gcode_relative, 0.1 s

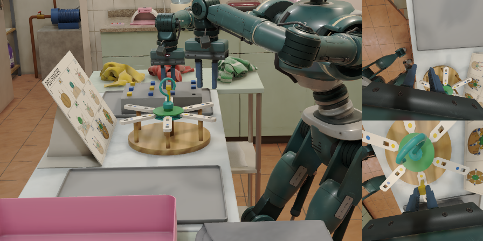R 437 -233 165, 1 1 -100, 94 -33 0, 17. L 441 123 259, 0 0 -100, 80 -60 0, 30. Base. Camera 1038 1613 697, -31 -89 -32, -94 34 -3

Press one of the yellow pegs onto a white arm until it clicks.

T1 G91 G1 X0.8 Y0.1 Z-0.9 A0.0 B0.0 C0.0 S0.0
